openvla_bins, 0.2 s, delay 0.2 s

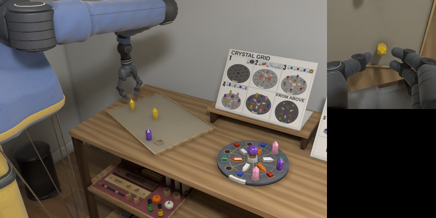R -180 -84 1982, 8 88 48, -84 32 -44, 36, tips 0 -30 177, 15 29 178, -15 28 178. Base. Camera 981, -7 -87 -48

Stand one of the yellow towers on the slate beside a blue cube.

128 132 129 128 126 127 61 128 128 128 128 128 128 128 128 128 128 128 128
